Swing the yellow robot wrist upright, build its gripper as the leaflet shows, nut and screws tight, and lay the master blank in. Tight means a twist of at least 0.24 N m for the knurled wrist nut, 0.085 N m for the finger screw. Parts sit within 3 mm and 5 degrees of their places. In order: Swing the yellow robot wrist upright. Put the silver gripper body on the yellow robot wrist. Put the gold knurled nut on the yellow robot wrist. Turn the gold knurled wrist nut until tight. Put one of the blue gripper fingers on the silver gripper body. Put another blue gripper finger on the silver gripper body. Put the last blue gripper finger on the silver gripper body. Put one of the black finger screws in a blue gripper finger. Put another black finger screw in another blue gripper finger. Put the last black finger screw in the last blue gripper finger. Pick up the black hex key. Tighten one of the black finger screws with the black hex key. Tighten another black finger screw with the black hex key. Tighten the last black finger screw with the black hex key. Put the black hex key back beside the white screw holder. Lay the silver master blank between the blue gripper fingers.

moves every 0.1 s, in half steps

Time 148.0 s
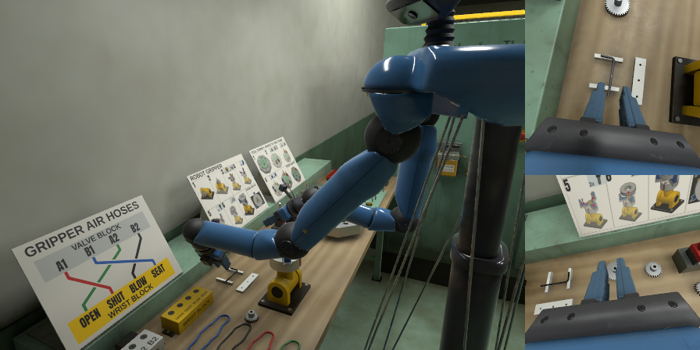C517 R498649573429558540549500587017e616629529 L460666524527582551588500452026e515610460

L504518506
L507528513
L504520509
L501506503
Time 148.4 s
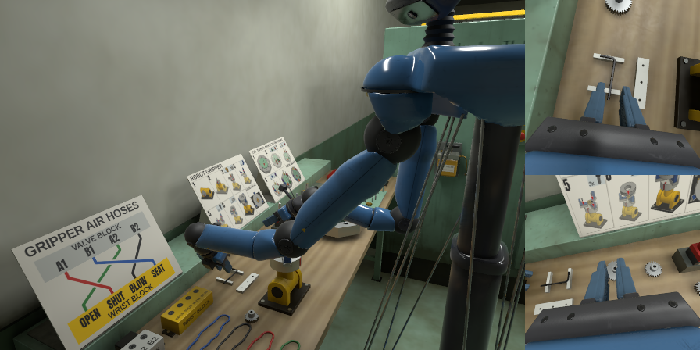C517 R498649573429558540549500587017e616629529 L461670526528582550588500452026e515609461

hold
hold
hold
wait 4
L508524511
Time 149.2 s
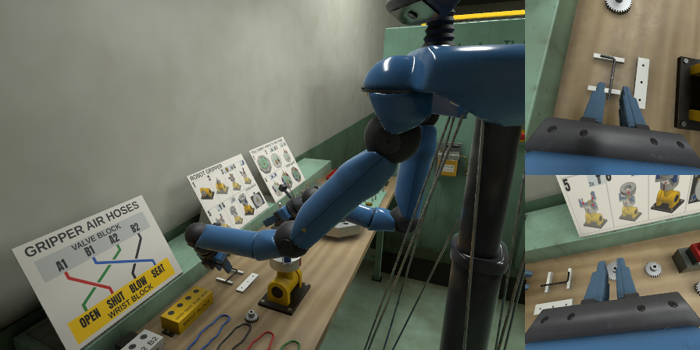C517 R498649573429558540549500587017e616629529 L461671526527582551588500452026e515609461

L513550522498502499500
L512550524
L508536520
L509528513
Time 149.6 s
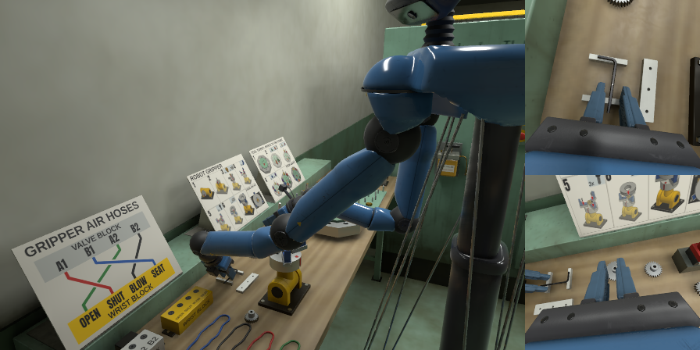C517 R498649573429558540549500587017e616629529 L463681531528582550587499451026e512606464

L508522511
L504514506
L501504503
hold
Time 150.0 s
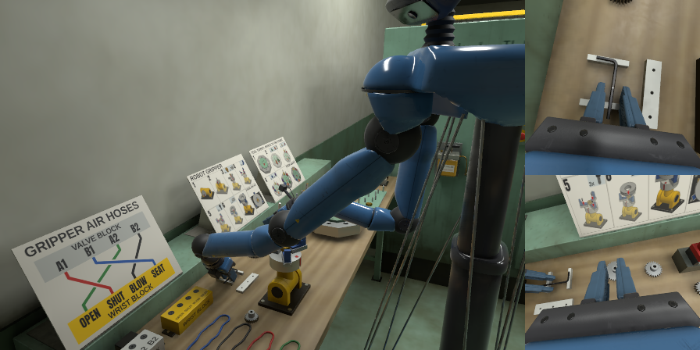C517 R498649573429558540549500587017e616629529 L464683532528582550587499451026e511604466

hold
hold
L500498500500500500474
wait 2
L500500500
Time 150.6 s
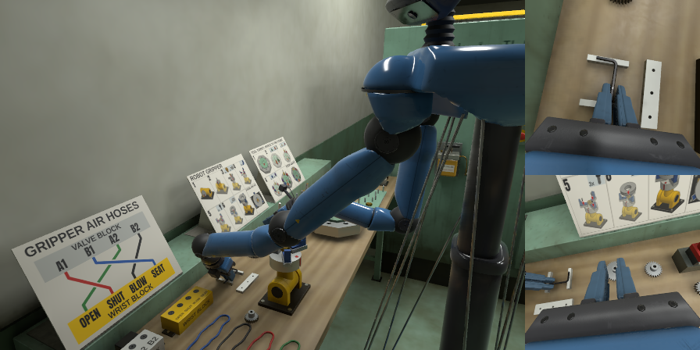C517 R498649573429558540549500587017e616629529 L464683532528582550587499451006e511604466

hold
hold
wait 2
R504470475466500501500 L500486500
R507440447434498498510 L500470500
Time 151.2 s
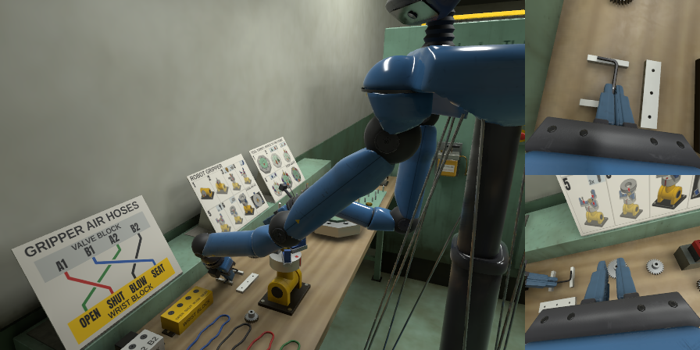C517 R498647571429562534549509587017e615629529 L464682532528582550587499451005e512605466

R506426436428492497500 L501452498
R503426432433486495500 L504438500503502499500
R497434431439478491500 L520428506521508490500
R490446432444472491500 L537428510539516482500
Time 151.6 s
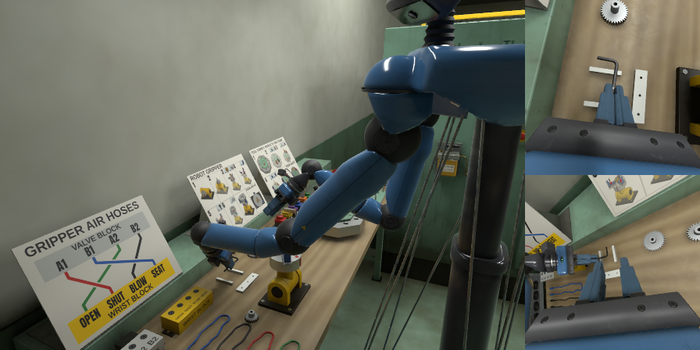C517 R499631557431572493542549576027e604627534 L466669533531578554586501449005e516609463

R479466435450468492500 L544428511547520479500
R475480440456466493500 L542426510550520481500
R485490463473478495500 L542424510552518482500
L544424511556518483500
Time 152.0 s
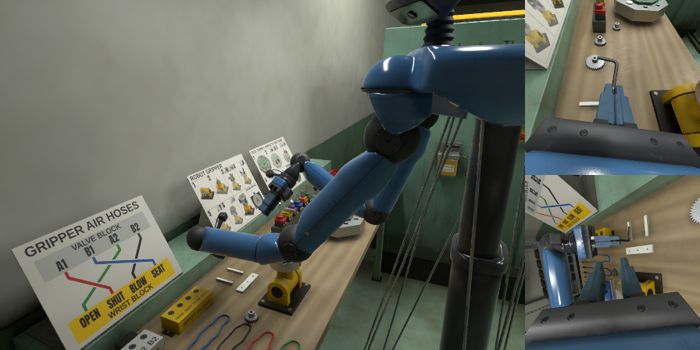C517 R495626545439568458530568566027e594624540 L475653535549550571579509439005e517611458

R501498498 L545422509558516487500
L539426507555514490500
L523454503535508493500
L506484501
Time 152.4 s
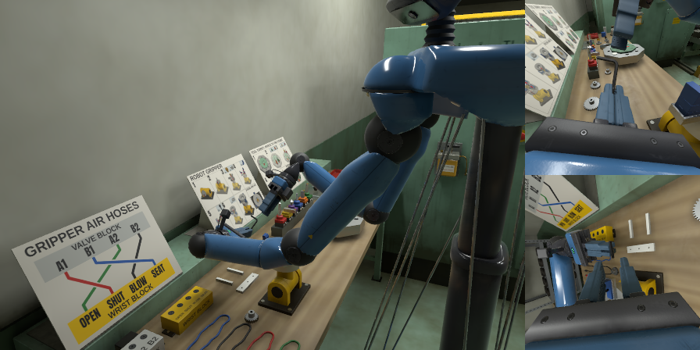C517 R495626545439567458530569566027e594624540 L483639537559519578574526438005e519613457

L500498500503500499500
hold
hold
hold
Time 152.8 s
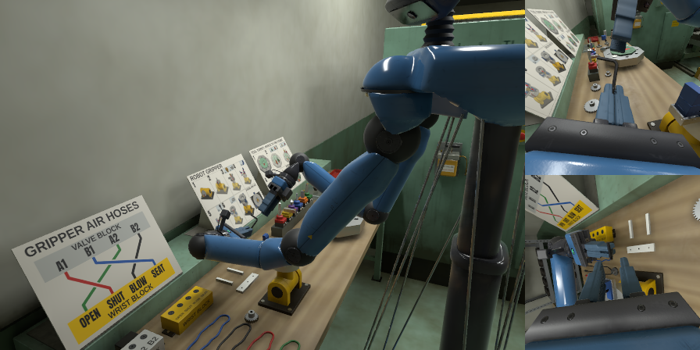C517 R495626545439567458530569566027e594624540 L483639537559518579574527438005e519613457

hold
R501498498
hold
hold
hold
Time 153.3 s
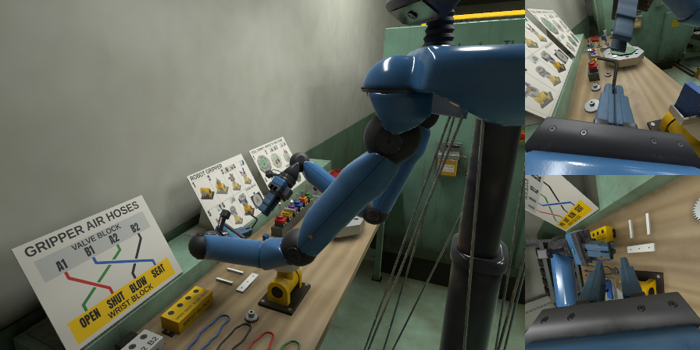C517 R495626545439567458530569566027e594624540 L483639537559518579574527438005e519613457

R490510493498498499500
R480520486
R477524484
R477524484
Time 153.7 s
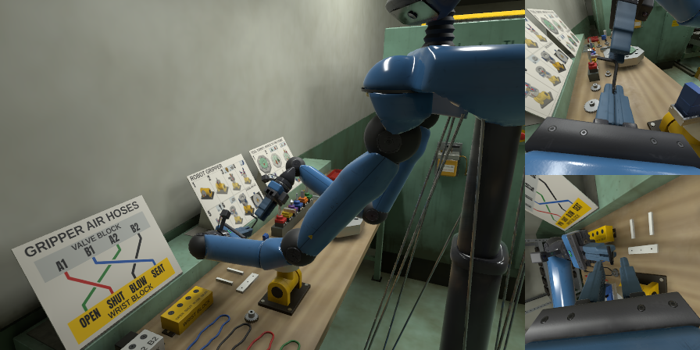C517 R491630542440567456530569566027e593624540 L483639537559518579574527438005e519613457

R478526482
R480524483
R487514491
hold
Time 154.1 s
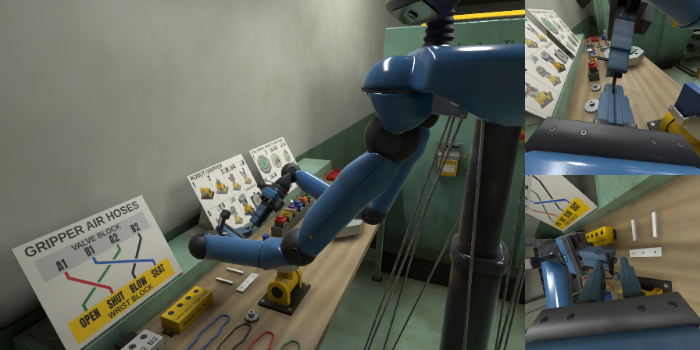C517 R487635539440567457530569566027e592624539 L483639537559518579574527438005e519613457

hold
R502498501500500500473
hold
hold
hold
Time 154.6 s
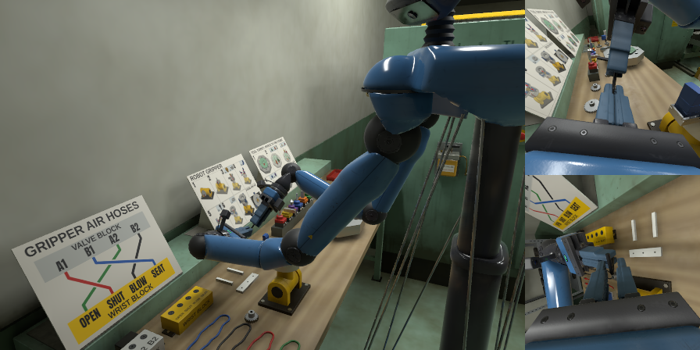C517 R487634540440567457530569566011e592624539 L483639537559518579574527438005e519613457

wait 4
R501500498 L500498500500500500515
hold
hold
hold
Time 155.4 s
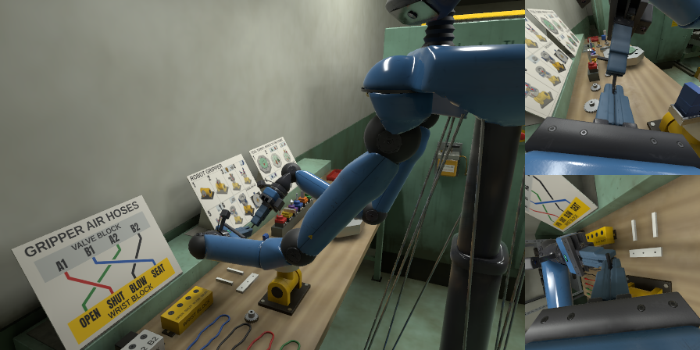C517 R487634540440567457530569566004e592624539 L483639537559518579574527438005e519613457

hold
hold
L496500494
L490498484
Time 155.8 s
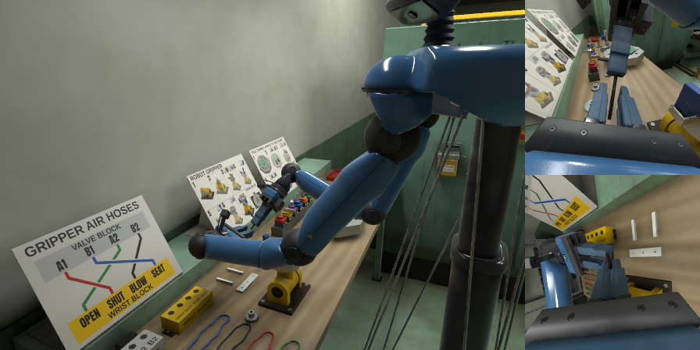C517 R487635539440567456530569566004e592624539 L482639536559518579574527438020e519613457

L475492465
L460486446
L456490428492490498500
L460498415479472498500
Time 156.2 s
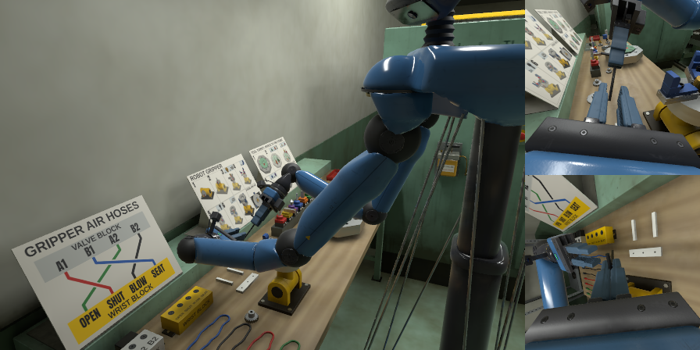C517 R487635540440567456530569566004e592624539 L475637525557520580576525440020e516612452

L468502405469456495500
L471502402468450493500
L469502401471446492500
L466504400473444491500
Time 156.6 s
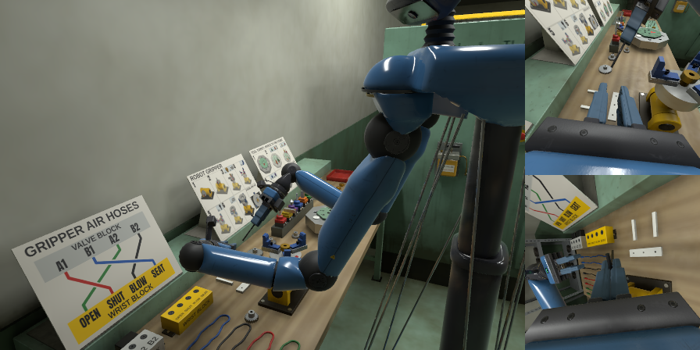C517 R487634539440567456530569566004e592624539 L467638504526538589594510468020e531622440

L464506399476442490500
L465504397479440492500
L466502395481438493500
L464502394486436493500
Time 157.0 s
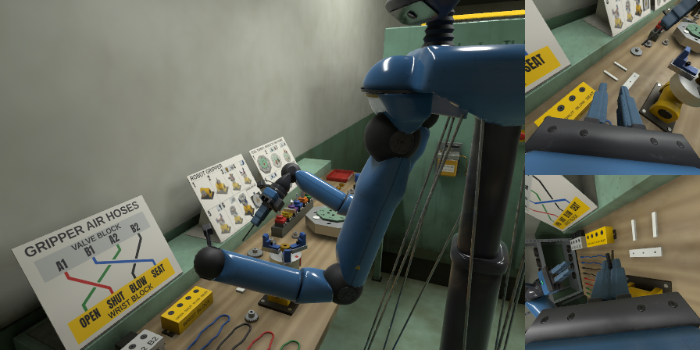C517 R487635539440567456530569566004e592624539 L460639481489552585599501512020e544626434

L465502392489436495500
L465502392493434496500
L463500391495434497500
L464500390498434499500
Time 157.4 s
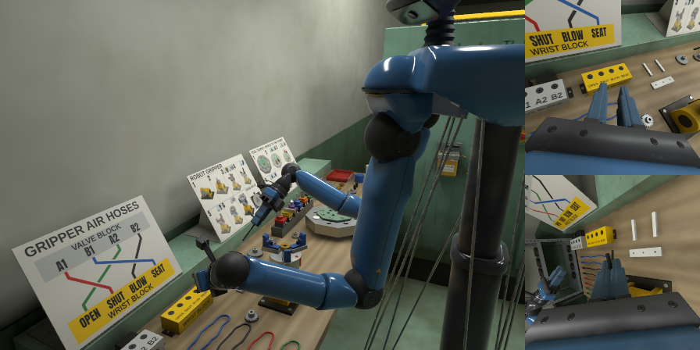C517 R487634539440567456530569566004e592624539 L452639457453558567582499558020e555628433

L472500409499446502500
L485500454499472502500
L495500488
L499502502500498500500
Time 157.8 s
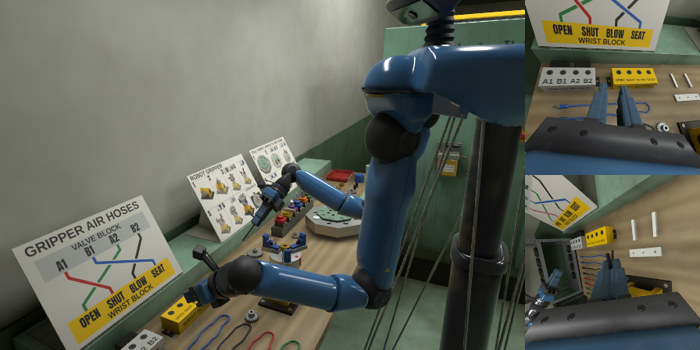C517 R487634539440567457530569566004e592624539 L449638444438557553565500576020e559628433

hold
hold
hold
hold
B498497502
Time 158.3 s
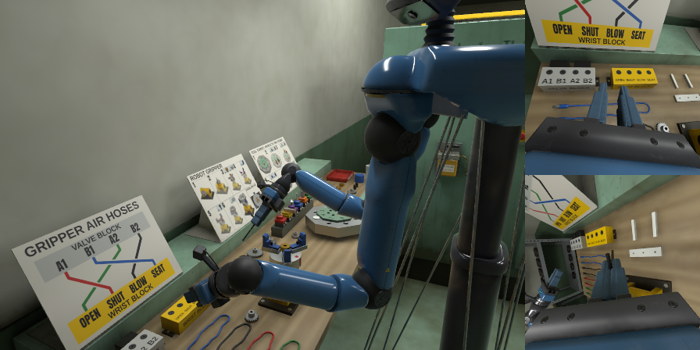C517 R487634539440567457530569566004e592624539 L449639445437557553564500576020e559629433

B494490506
B490481511
B487474516
B484468521
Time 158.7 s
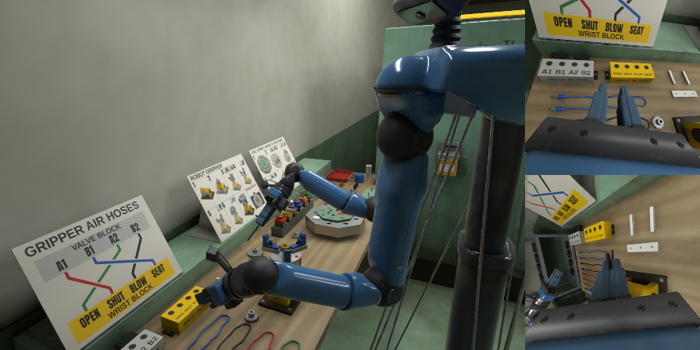C517 R493635540442568454527569567004e597624542 L458639444436557551561500579020e567629436

B481462524
B479458526
L500498500 B477456528
B477454530
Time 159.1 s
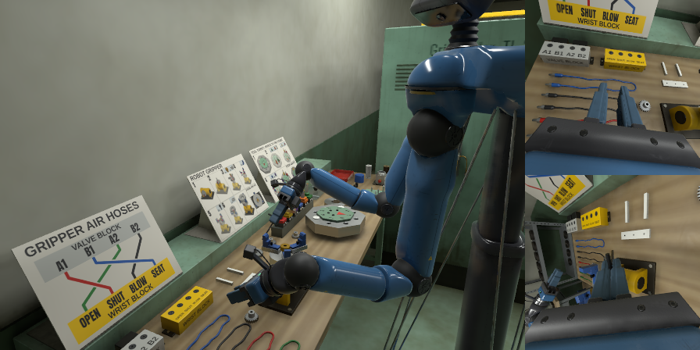C517 R505635542446567450522569569004e608624552 L479639443431557545555500584020e587629444

B477453530
B477455529
B478458527
B481462524
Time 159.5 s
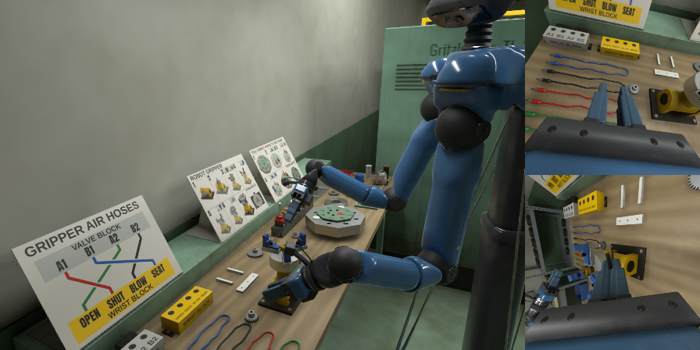C517 R518634545450567445515569571004e619624564 L500638444428557539547500588020e608629454

B484468521
B487474517
B490481512
B494489507
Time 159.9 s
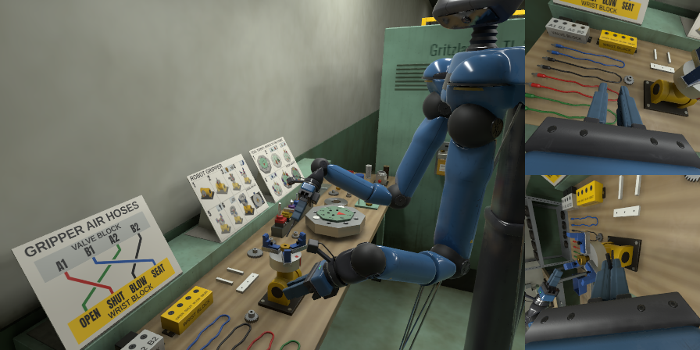C517 R524634547453567443512569571004e625624572 L511638446426557535543500590020e620629462

hold
hold
hold
R498500499
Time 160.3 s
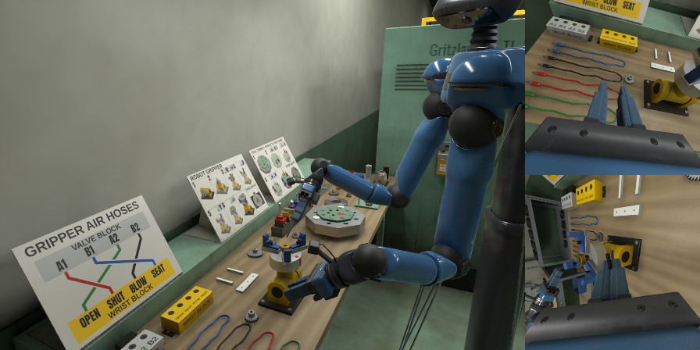C517 R524635546453567443512569571004e626624572 L511639445426557535543500590020e621629462

hold
hold
hold
hold
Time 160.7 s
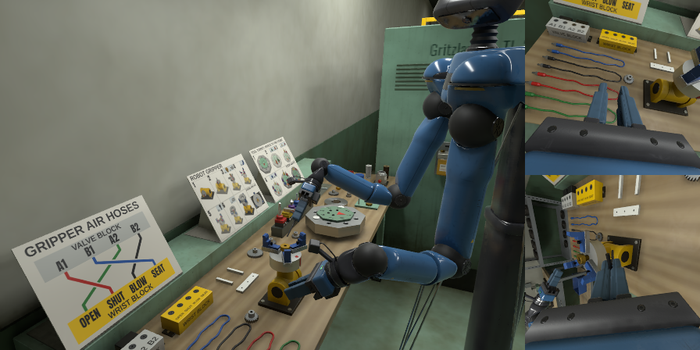C517 R524634547453567443512569571004e626624572 L511638445426557535543500590020e621629462

hold
R483472471508500488500
R468442443517500475500
R459430432522500471500
